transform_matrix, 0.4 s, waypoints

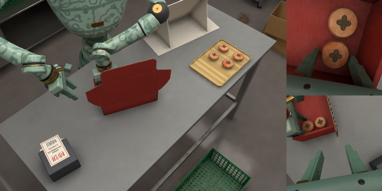R 508 -186 204, 6 47 -88, 100 -8 2, 45. L 404 -34 27, 20 0 -98, 1 -100 1, 61. Base. Camera 1238 -153 1113, -55 19 -81, 33 94 0
right matrix: 0.060 0.996 0.059 0.508 0.878 -0.080 0.471 -0.186 0.475 0.024 -0.880 0.204; gripper: 0.045
left matrix: 0.981 0.009 0.196 0.404 0.010 -1.000 -0.004 -0.034 0.196 0.006 -0.981 0.027; gripper: 0.061
base: 0.000 0.000 0.000

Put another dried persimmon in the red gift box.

right matrix: 0.060 0.996 0.059 0.508 0.878 -0.080 0.471 -0.186 0.474 0.024 -0.880 0.205
left matrix: 0.981 0.023 0.191 0.404 0.024 -1.000 -0.002 -0.034 0.191 0.007 -0.982 0.052
